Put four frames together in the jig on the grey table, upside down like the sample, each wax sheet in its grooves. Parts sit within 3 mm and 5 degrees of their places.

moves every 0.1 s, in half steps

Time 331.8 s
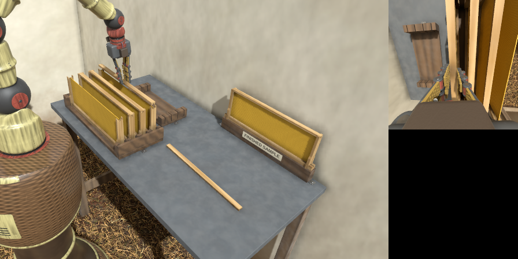C535 R429670584509599507426511433018e377540507

hold
hold
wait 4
R500498497
R500502497
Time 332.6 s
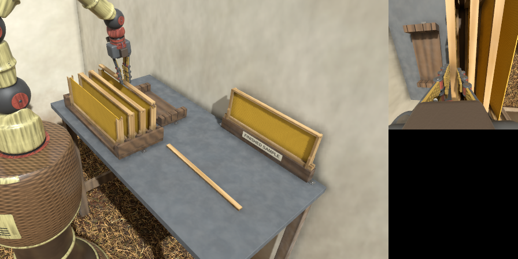C535 R429670584509599507426511433018e377540506

R500506497
R500506497
R501506499
R500506497
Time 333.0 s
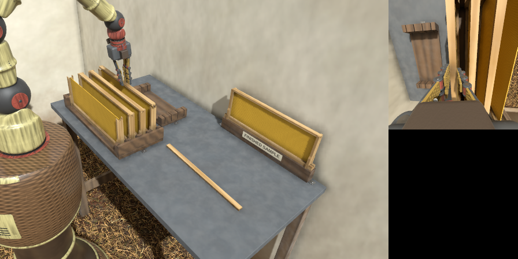C535 R430672584509599507426511433018e377541507

R499508499
R499508499
R499508499
R500506497
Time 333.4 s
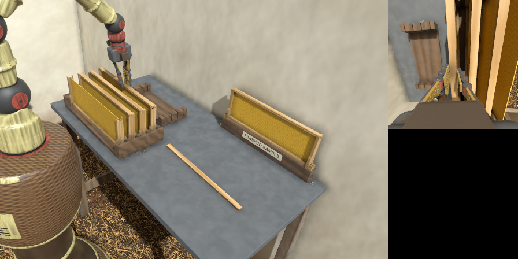C535 R430674584509599507426511433018e378541508

R499506496
hold
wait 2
R499500499500500500514
hold
